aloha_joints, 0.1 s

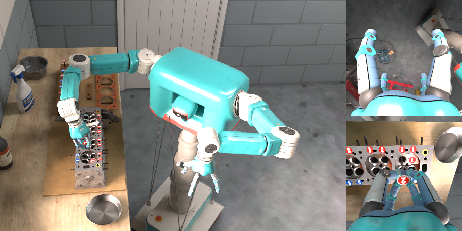R joints 81 59 -70 82 109 -88 45, 509 -250 202, -11 23 -97, 99 -6 -13, 1, tips 0 -10 121, 6 0 122, 0 5 121, -7 0 122. L joints 98 68 -74 97 -71 98 -39, 461 278 312, 0 0 -100, 0 -100 0, 126, tips 0 73 123, 73 0 123, 0 -73 123, -73 0 123. Torso joints 497. Base. Camera 1300 597 1441, -64 -36 -68, -54 84 8
[1.711, 1.193, -1.294, 1.687, -1.236, 1.706, -0.687, 1.00, 0.000, 0.073, 0.123, 0.073, 0.000, 0.123, 0.000, -0.073, 0.123, -0.073, 0.000, 0.123, 1.421, 1.024, -1.218, 1.438, 1.894, -1.538, 0.778, 0.01, 0.000, -0.010, 0.121, 0.006, 0.000, 0.122, 0.000, 0.005, 0.121, -0.007, 0.000, 0.122, 0.497, 0.000, 0.000, 0.000]

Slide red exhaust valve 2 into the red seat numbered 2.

[1.711, 1.194, -1.294, 1.687, -1.236, 1.706, -0.687, 1.00, 0.000, 0.073, 0.123, 0.073, 0.000, 0.123, 0.000, -0.073, 0.123, -0.073, 0.000, 0.123, 1.381, 1.015, -1.226, 1.475, 1.866, -1.491, 0.800, 0.00, 0.000, 0.003, 0.114, -0.015, 0.001, 0.107, 0.000, -0.018, 0.103, 0.014, 0.001, 0.108, 0.497, 0.000, 0.000, 0.000]
